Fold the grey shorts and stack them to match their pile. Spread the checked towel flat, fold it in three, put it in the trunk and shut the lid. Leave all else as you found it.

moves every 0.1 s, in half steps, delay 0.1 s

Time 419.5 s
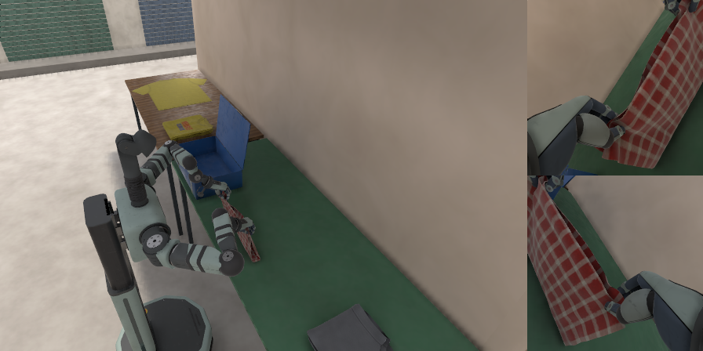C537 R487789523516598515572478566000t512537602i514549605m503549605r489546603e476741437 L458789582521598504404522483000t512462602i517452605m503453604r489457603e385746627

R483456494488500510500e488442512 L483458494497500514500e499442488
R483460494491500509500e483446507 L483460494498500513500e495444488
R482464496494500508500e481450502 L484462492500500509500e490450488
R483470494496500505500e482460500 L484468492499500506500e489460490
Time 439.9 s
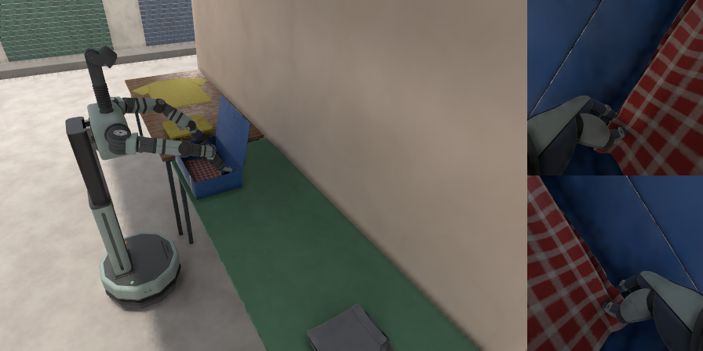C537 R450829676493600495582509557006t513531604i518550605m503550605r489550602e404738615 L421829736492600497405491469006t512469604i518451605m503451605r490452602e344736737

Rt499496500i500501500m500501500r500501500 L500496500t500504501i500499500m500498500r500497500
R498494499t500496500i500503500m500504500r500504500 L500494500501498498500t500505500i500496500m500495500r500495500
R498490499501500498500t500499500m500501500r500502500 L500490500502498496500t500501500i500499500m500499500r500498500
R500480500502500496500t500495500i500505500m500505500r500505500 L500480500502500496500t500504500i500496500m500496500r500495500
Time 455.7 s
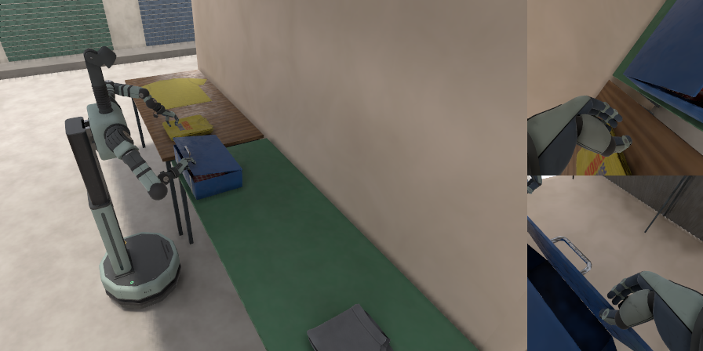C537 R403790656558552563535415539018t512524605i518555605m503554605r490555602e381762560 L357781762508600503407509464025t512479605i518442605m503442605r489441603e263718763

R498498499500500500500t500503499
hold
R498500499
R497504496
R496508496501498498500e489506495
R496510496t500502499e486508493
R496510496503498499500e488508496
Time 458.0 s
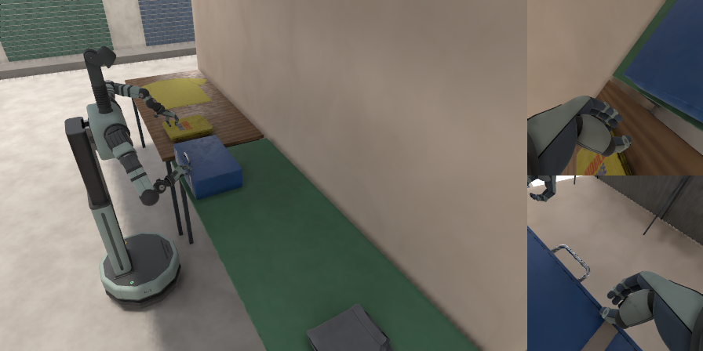C537 R397800652558550564533413538016t513526604i518555605m503554605r490555602e371768557 L357781762508600503407509464025t512479605i518442605m503442605r489441603e263718763

hold
R493496492499500502500t500498500i500501500m500502500r500501500 L496496498t501501500i500499500m500499500r500499500
R488492483496498503500t500497500i500502500r500502500 L495496497
R486490475496496504500t500497500i500503500m500503500r500503500 L491494496501500498500t500503500i500498500m500498500r500498500
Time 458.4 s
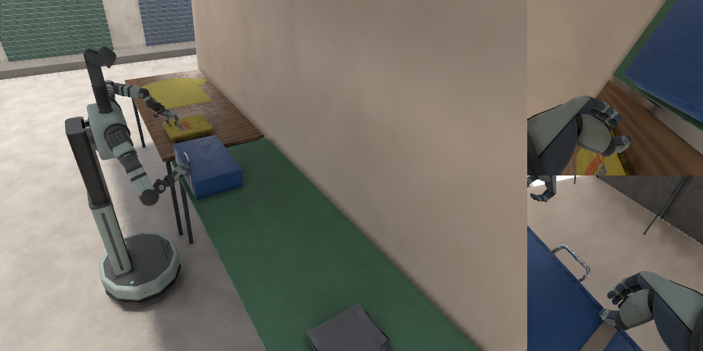C537 R396799651557551564534414538019t512524604i518555605m503555605r490555602e371768557 L356780762508600503407509464026t512480604i518441605m503441605r489441603e263718763

R484488470493496505500i500502500 L489492495t500502500m500499500
R487484467491496509500t500496500i500504500m500504500r500504500 L489492495501500498500t500504500i500497500m500497500r500497500
R492480467488498510500t500498500i500502500m500502500r500502500 L489492495502500496500t500501500i500499500m500499500r500499500
R501478467488500512500t500495500i500504500m500505500r500505500 L488494496t500504500i500496500m500496500r500496500
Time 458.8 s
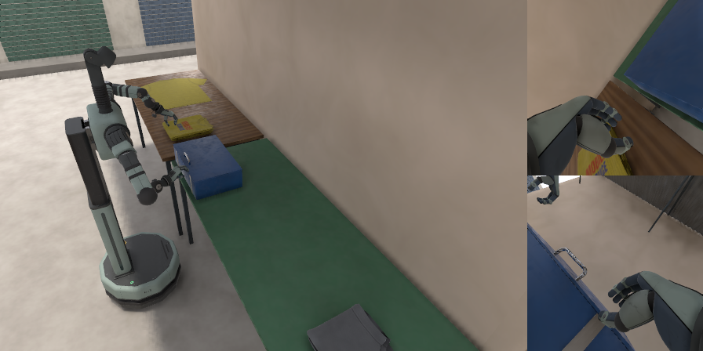C537 R393796644552559562538419545027t512520604i518559605m503559605r490560602e372759549 L354779761510599504407511464032t513483604i518439605m503439605r489438603e260720762

R509476464486500511500t500498500i500501500m500502500r500502500 L488494496t500501500i500499500m500499500r500499500
R517474461485502513500t500495500i500504500m500504500r500504500 L489492495501500498500t500504500i500496500m500496500r500496500
R520472459485502513500t500498500i500502500m500501500r500501500 L489492495t500501500i500499500m500499500r500499500
R523472458485502513500t500495500i500505500m500504500r500504500 L489494495501500498500t500504500i500496500m500496500r500496500
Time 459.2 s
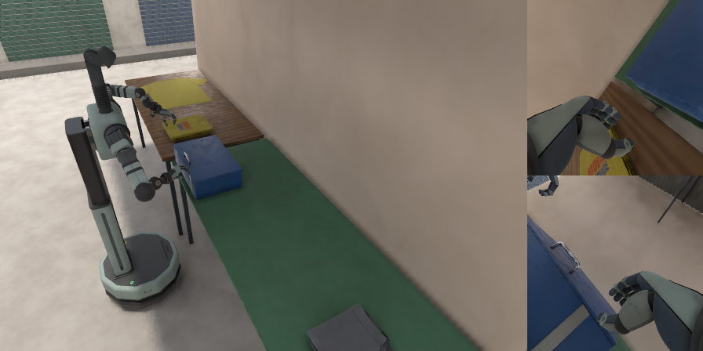C537 R396791636547570554545428553034t512516604i518563605m503563605r490563602e373746541 L352778760511599505408512464037t512486604i518436605m503436605r489435603e257722761

R526474457487504513500t500499500i500501500m500501500r500502500 L488494496500500496500t500501500i500499500m500499500r500499500
R527474460487504513500t501496500i500504500m500505500r500505500 L488492496t500504500i500496500m500496500r500496500
R524476461486504511500t501499500i500501500m500502500r500502500 L489492495t500501500i500499500m500499500r500499500
R523478462488506512500t500495500i500505500m500505500r500504500 L491494496501500498500t500504500i500496500m500496500r500496500
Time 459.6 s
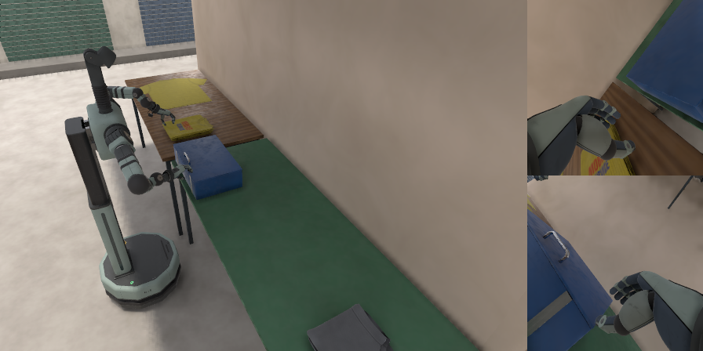C537 R402786628541579545553439559041t513513604i518566605m503567605r490567602e371729534 L350777760513599505408514464043t512488605i518433605m503433605r489432603e253723759

R524480465489508513500t500498500i500501500m500501500r500501500 L491494496t500501500i500499500m500499500r500499500
R524480465489508513500t500496500i500504500m500504500r500504500 L490494497501500498500t500504500i500496500m500496500r500496500
R524480465488508512500t500499500i500501500m500501500r500501500 L489494495t500501500i500499500m500499500r500499500
R527480464488508512500t500496500i500504500m500504500r500504500e479438492 L489496495501500498500t500505500i500496500m500496500r500496500
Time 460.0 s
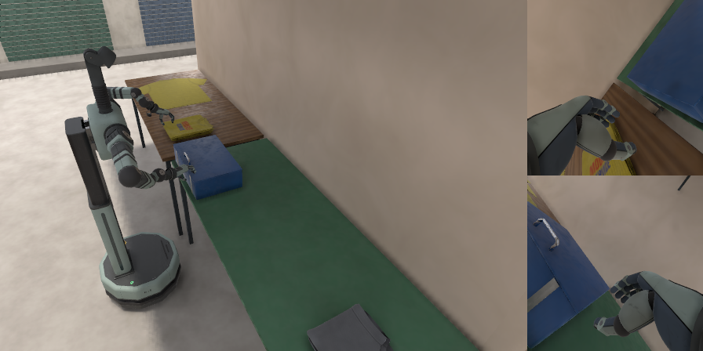C537 R407783620536586536562449560048t513509604i518569605m503570605r490570602e365717530 L349776759514599505408515464049t512491605i518430605m503430605r489429603e251725758

R526480466489508513500t500499500i500501500m500501500r500501500 L490496497t501502500i500499500m500499500r500499500
R523482467489508513500t500496500i500504500m500504500r500504500 L490496497501500498500t501505500i500496500m500496500r500496499
R523480467488508512500t500499500i500501500m500501500r500501500 L491494496t500502500i500499500m500498500r500499499
R520482468488508512500t500495500i500504500m500504500r500504500 L491494496501500498500t500505500i500495500m500495500r500496500
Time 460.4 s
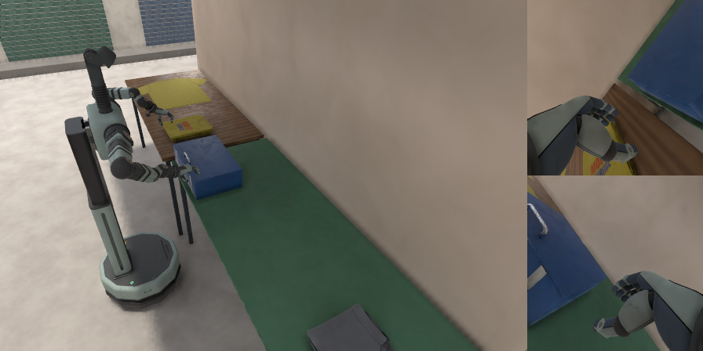C537 R412779613529592527569460560053t512507604i518572605m503573605r489573602e360706530 L347775759515599506408516464056t513495605i518427606m503427605r489426602e249726756

R519486471490508511500t500499500i500501500m500501500r500501500 L491496496t500502500i500498500m500498500r500498500
R518490478492506507500t500496500i500504500m500504500r500504500e495474502 L493496496501500498500t500504500i500495500m500496500r500495500
R512492484495504506500t500493500i500507500m500506500r500506500e498482504 L495496497t500507500i500493500m500494500r500493500
R504496491t500490500i500510500m500509500r500509500 Lt500510500i500492500m500490500r500492500
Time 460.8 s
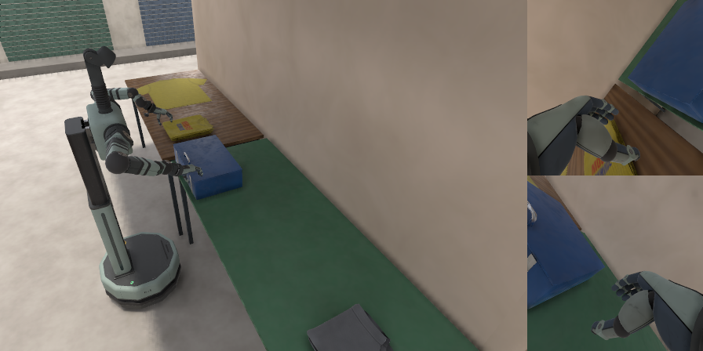C537 R416777608524595520574469559062t512502605i518577605m503577605r489577602e358701530 L346774758516598506408517464066t513500605i518421606m503422605r489421602e247727755

Rt500491500i500509500m500509500r500508500 Li499494500r500493500
Ri500505500r500506500 Li499497500
Li500499500
hold
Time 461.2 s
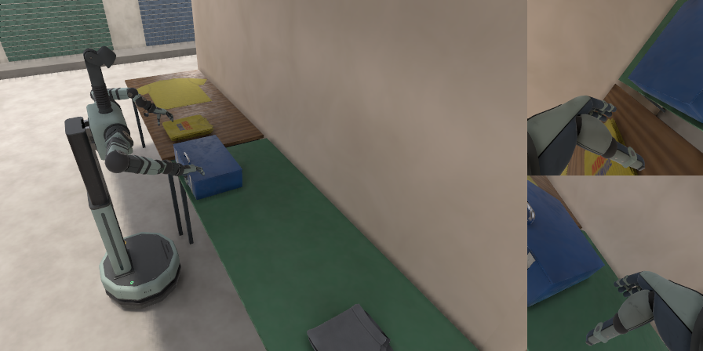C537 R416777608524595519575469559080t512493604i518586605m503586605r489586602e358700530 L346774758516598506408517464080t513507604i518415605m503414605r489414602e247727755

hold
hold
R497498501
hold
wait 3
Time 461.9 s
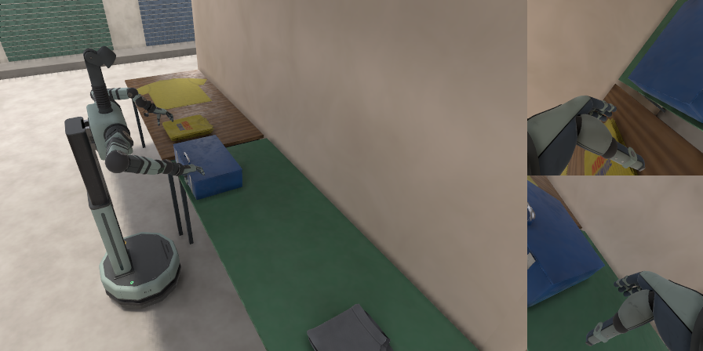C537 R416777608524595519575469559080t512493604i518586605m503586605r489586602e358700530 L346774758516598506408517464080t513507604i518415605m503414605r489414602e247727755

hold
hold
hold
hold
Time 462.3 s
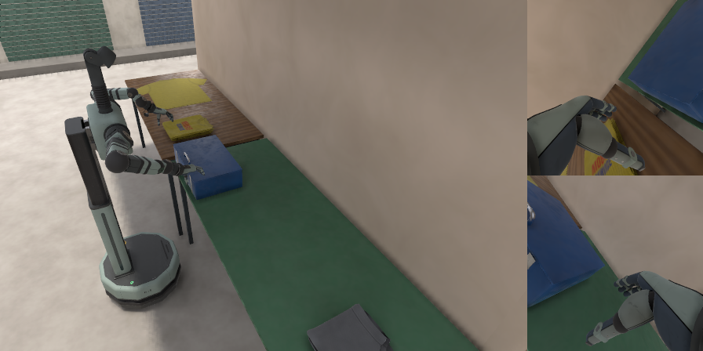C537 R416777608524595519575469559080t512493604i518586605m503586605r489586602e358700530 L346774758516598506408517464080t513507604i518415605m503414605r489414602e247727755

hold
hold
hold
hold
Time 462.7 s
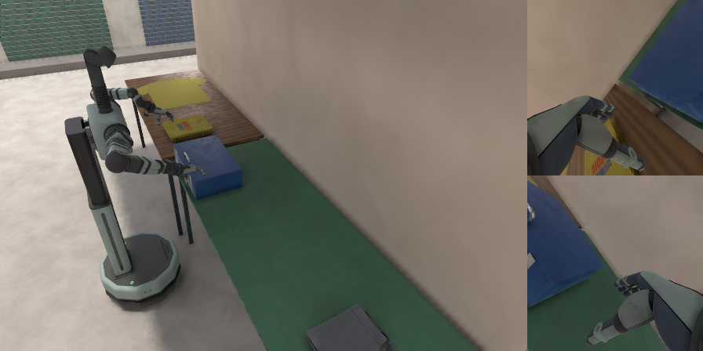C537 R416777608524595519575469559080t512493604i518586605m503586605r489586602e358700530 L346774758516598506408517464080t513507604i518415605m503414605r489414602e247727755

done
